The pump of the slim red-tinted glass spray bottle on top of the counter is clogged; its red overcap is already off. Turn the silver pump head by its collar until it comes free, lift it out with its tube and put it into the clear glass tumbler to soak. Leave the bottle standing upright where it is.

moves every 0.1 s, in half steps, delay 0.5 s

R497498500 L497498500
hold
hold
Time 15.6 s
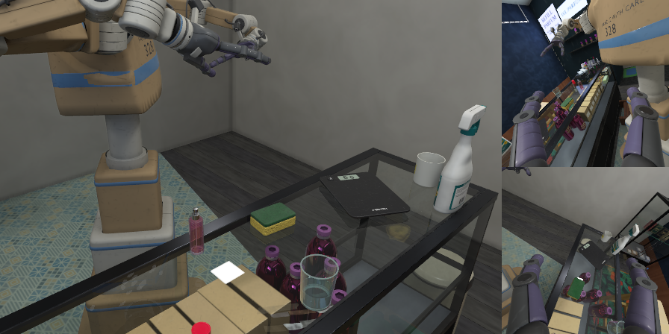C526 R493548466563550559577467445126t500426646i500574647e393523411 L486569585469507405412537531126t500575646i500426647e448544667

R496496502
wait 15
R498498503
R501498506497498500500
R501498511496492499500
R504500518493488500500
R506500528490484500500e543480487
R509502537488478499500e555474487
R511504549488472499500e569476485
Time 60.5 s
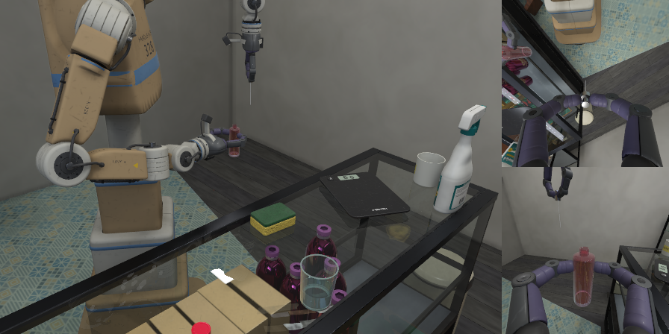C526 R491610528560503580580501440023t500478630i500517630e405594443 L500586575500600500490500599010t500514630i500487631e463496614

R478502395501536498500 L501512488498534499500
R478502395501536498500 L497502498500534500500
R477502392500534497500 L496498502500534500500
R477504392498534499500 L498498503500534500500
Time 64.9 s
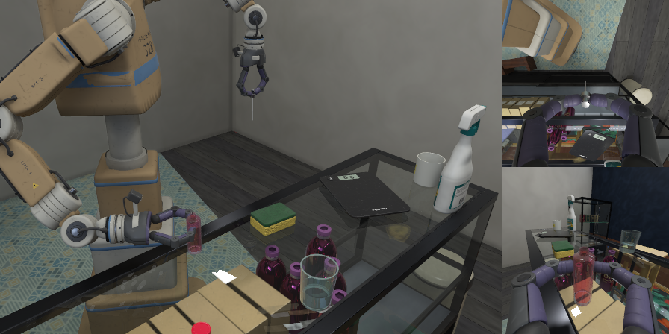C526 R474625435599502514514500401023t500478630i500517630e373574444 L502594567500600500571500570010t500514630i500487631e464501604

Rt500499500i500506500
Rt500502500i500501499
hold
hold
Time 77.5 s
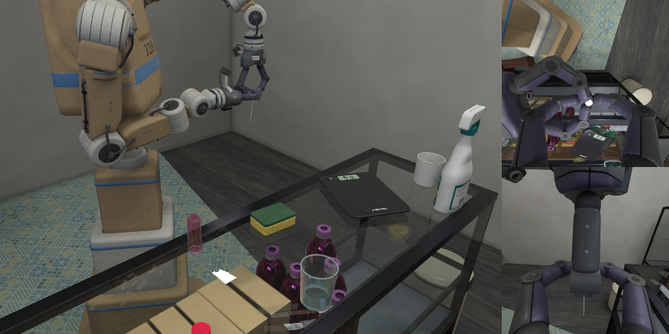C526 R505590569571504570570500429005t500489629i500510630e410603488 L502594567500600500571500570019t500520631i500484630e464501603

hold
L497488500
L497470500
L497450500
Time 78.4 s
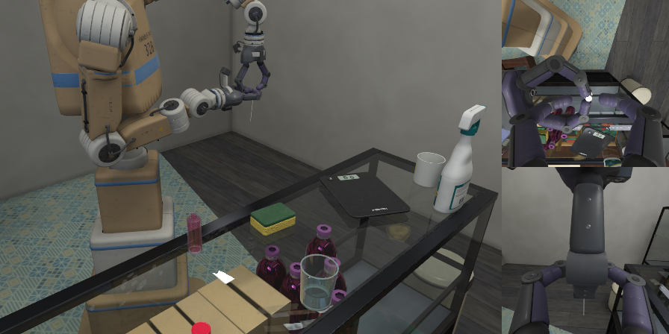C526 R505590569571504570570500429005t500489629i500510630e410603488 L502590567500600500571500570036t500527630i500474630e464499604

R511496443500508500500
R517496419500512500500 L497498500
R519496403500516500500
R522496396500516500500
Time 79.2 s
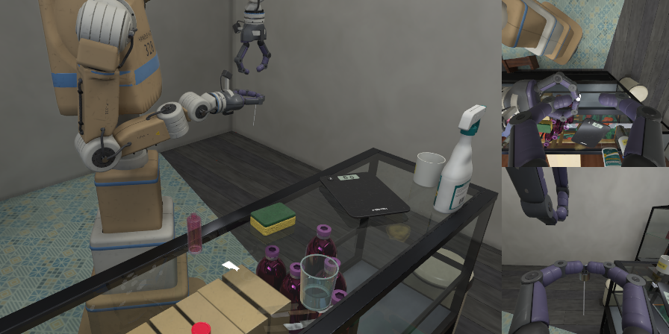C526 R508590555575504566566500425005t500489629i500510630e409603482 L502577567500600500571500570036t500527630i500474630e459491603

R522496396498518499500
R522496399500518500500
R522496399500516500500
R522494396500516500500
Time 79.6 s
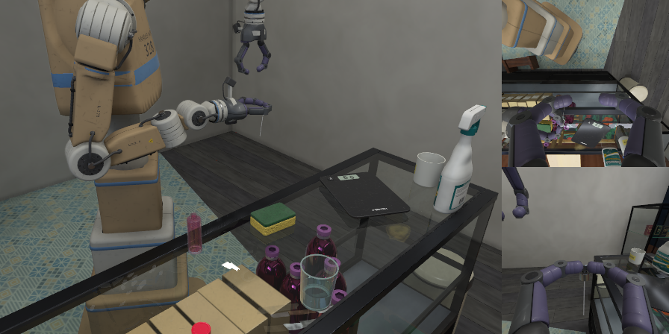C526 R514590530583504556556500417005t500489629i500510630e407602465 L502577567500600500571500570036t500527630i500474630e459491603

R521496397500518500500
R520496399500518500500
R518496395500518500500
R515498395500516500500
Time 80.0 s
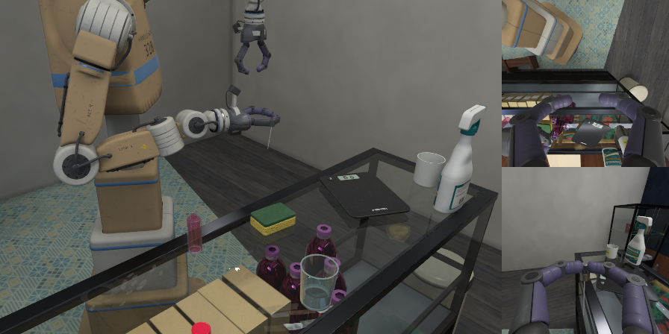C526 R519590510589505546546500411005t500489629i500510630e406600456 L502577567500600500571500570036t500527630i500474630e459491603

R514500397499516502500
R512500396499518502500
R510500395500518500500
R509500396500518500500
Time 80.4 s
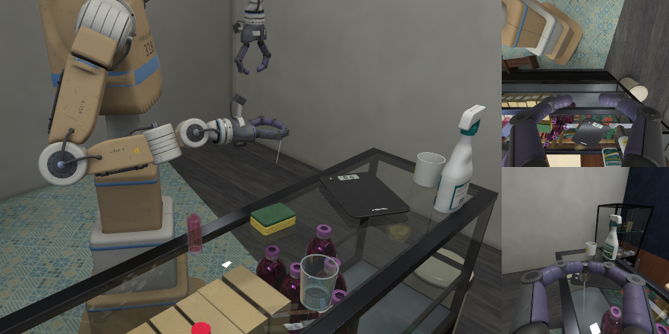C526 R524589484594505534534500406005t500489629i500510630e405594443 L502577567500600500571500570036t500527630i500474630e459491603

R509500393500518500500
R509500396500516500500
R509502396499516502500
R509500396497518500500
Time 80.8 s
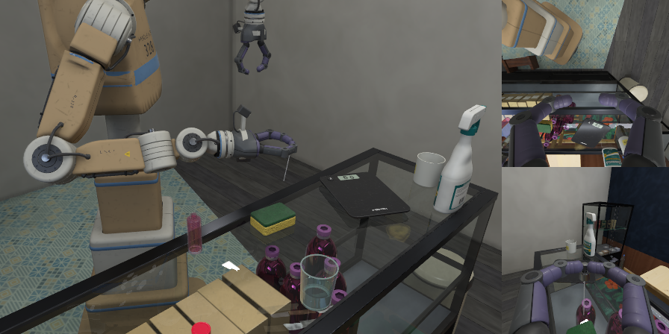C526 R527590464597506525525500403005t500489629i500510630e404590437 L502577567500600500571500570036t500527630i500474630e459491603

R509500396498518499500
R510500395500518500500e520486477
R511500397500518500500
R510500399499516502500
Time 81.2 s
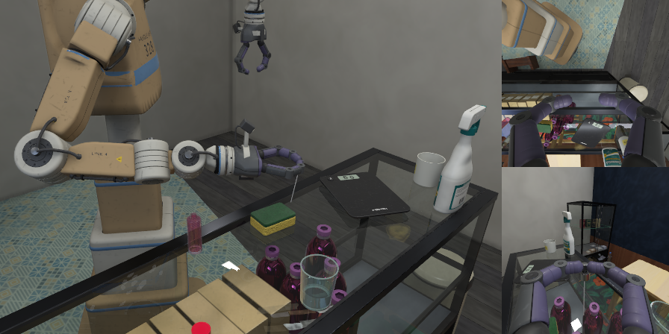C526 R530591441599506513513501401005t500489629i500510630e403586432 L502577567500600500571500570036t500527630i500474630e459491603

R508498410499514502500
R505498431500512500500
R500498460500508500500
R498496483
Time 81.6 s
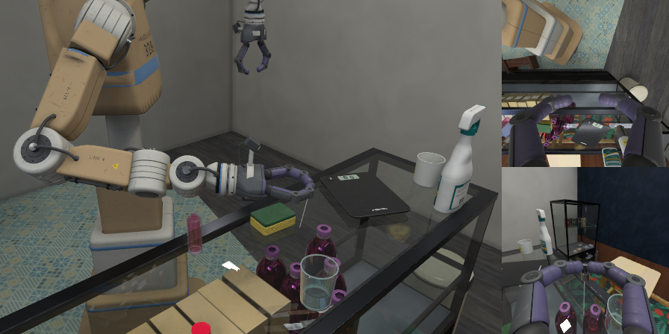C526 R533592415600506500500500400005t500489629i500510630e407582427 L502577567500600500571500570036t500527630i500474630e459491603

hold
R498496503500502500500
hold
hold
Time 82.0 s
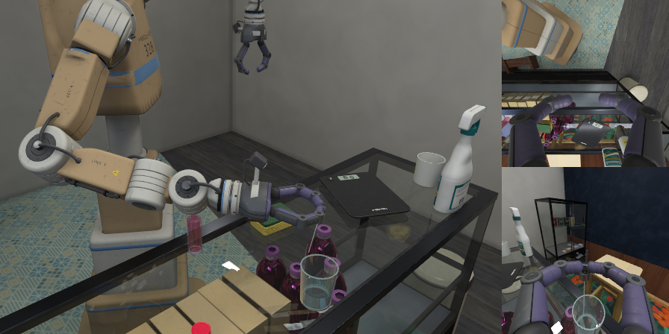C526 R534592400600506492492500400005t500489629i500510630e410581424 L502577567500600500571500570036t500527630i500474630e459491603

R499514502
R499534502
R500552500
R500562500
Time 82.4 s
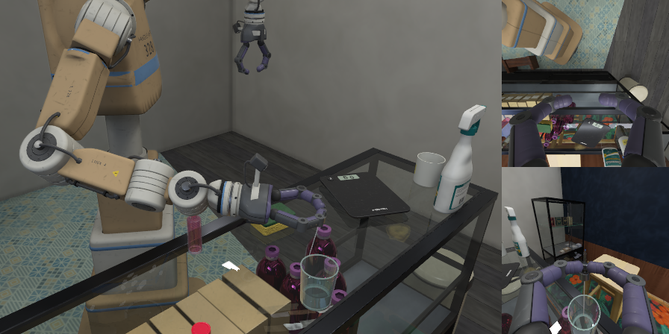C526 R534592399599507491491500400005t500489629i500510630e411581424 L502577567500600500571500570036t500527630i500474630e459491604

R500566500
R500562500
R500548500
R499530502
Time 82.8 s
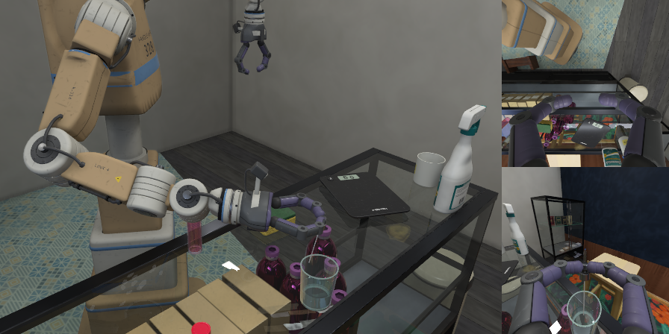C526 R535599399599507491491500400005t500489629i500510630e413583426 L502577567500600500571500570036t500527630i500474630e459491603

R499520502
R499516502
hold
hold
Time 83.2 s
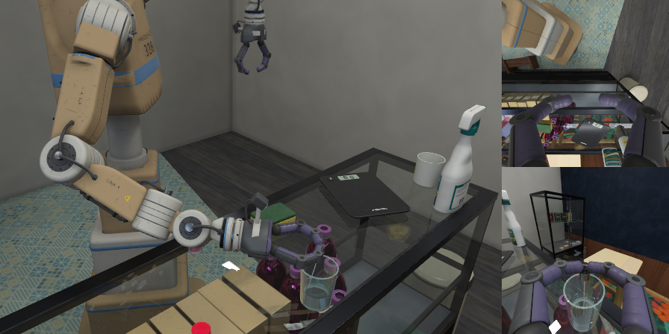C526 R535611399599506491491500400005t500489629i500510630e416586429 L502577567500600500571500570036t500527630i500474630e459491603

R498496503
hold
hold
hold
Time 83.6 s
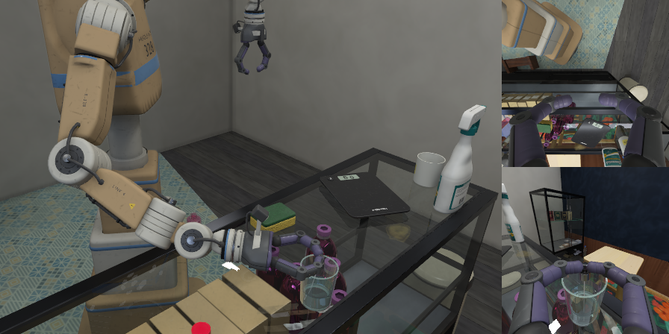C526 R536616398599506491491500400005t500489629i500510630e419588431 L502577567500600500571500570036t500527630i500474630e459491603

hold
hold
hold
Rt500503499i500495498
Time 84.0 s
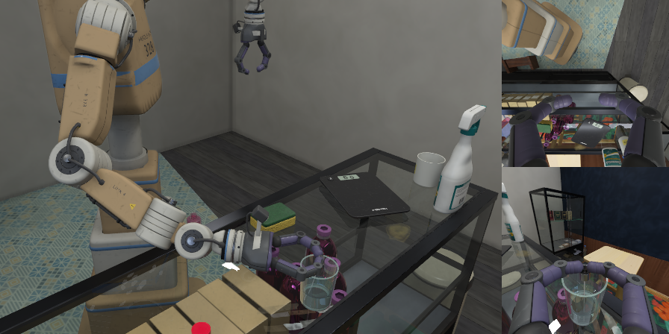C526 R536617399599507491491500400005t500489629i500510630e419588431 L502577567500600500571500570036t500527630i500474630e459491603

Rt500500501i500499500
Rt500498500i500502500
Rt500496500i500504500
Rt500489500i500512500
Rt500482500i500520500
Rt500485500i500517500
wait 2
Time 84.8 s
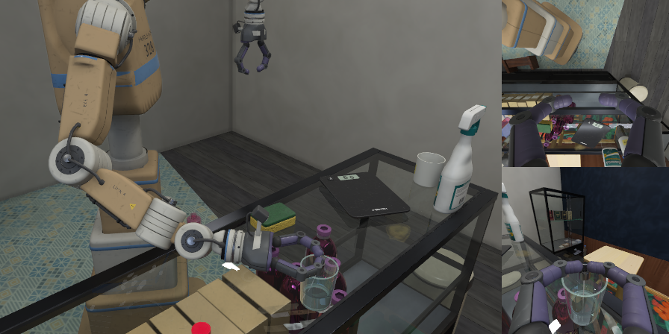C526 R536617399599507491491500400006t500488630i500510630e419588431 L502577567500600500571500570036t500527630i500474630e459491603

hold
R499486502t500499501
R499470502e495488486
R490454503499500504500
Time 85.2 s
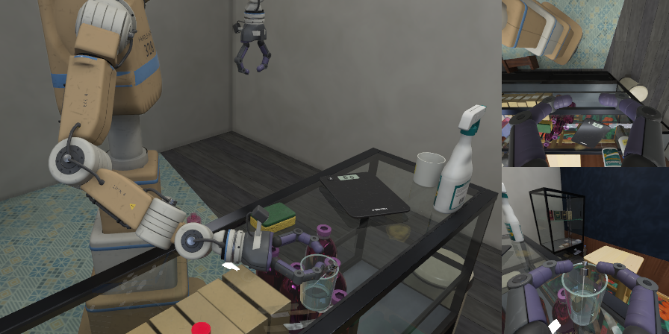C526 R536617399599507491491500400041t500471630i500528630e419588431 L502577567500600500571500570036t500527630i500474630e459491603

R479442504501500511500
R468442503503500520500
R459454504502500527500
R455462506502498530500
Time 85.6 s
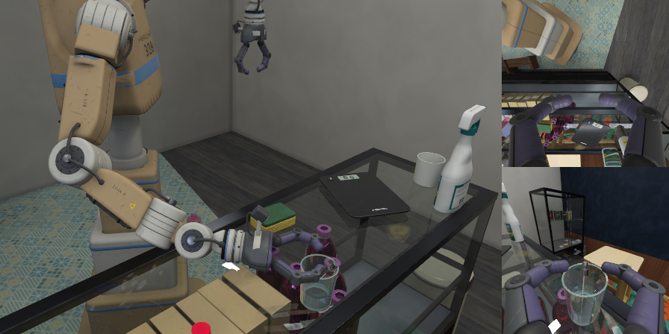C526 R536616399599507491491500400045t500469630i500530630e419588431 L502577567500600500571500570036t500527630i500474630e459491603

R455466506504498531500
R460472507504500528500
R470476507500500523500
R479482504499500514500
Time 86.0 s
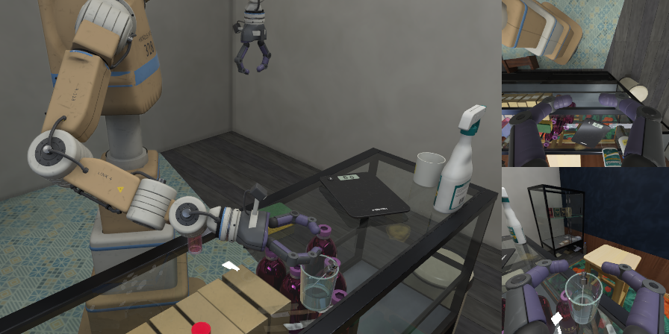C526 R531605399598517491491500400046t500468631i500530630e409579423 L502577567500600500571500570036t500527630i500474630e459491603

hold
hold
hold
hold
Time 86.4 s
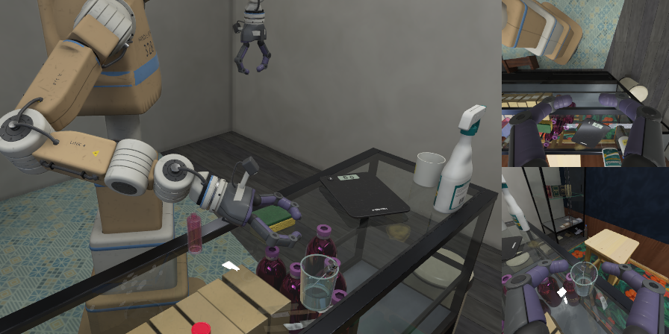C526 R523600400593536492491500400046t500468631i500530630e403570418 L502577567500600500571500570036t500527630i500474630e459491603

hold
hold
hold
hold
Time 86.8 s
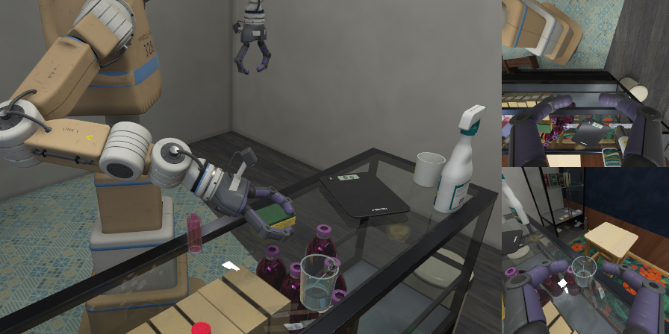C526 R521599400590542491491500400046t500468631i500530630e402567416 L502577567500600500571500570036t500527630i500474630e459491603

hold
hold
hold
hold
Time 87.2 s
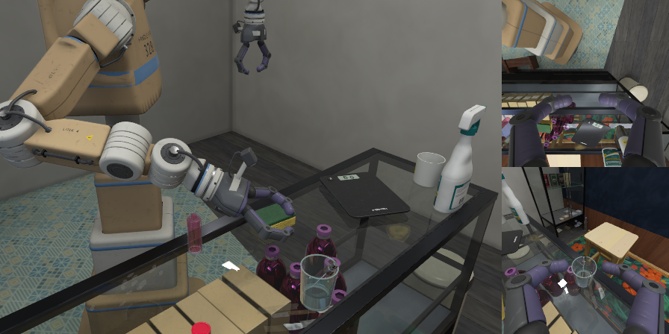C526 R521599400590542491491500400046t500468631i500530630e402567416 L502577567500600500571500570036t500527630i500474630e459491603

hold
hold
hold
hold
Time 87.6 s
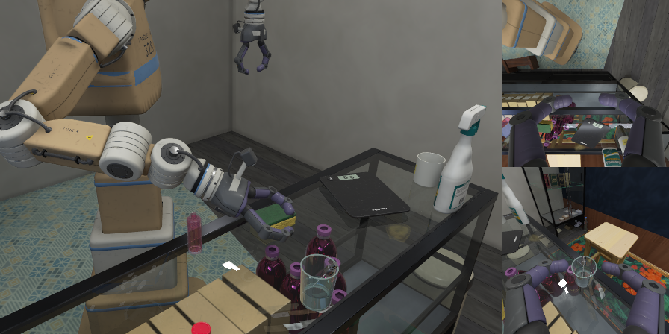C526 R521599400590542491491500400046t500468631i500530630e402567416 L502577567500600500571500570036t500527630i500474630e459491603

done
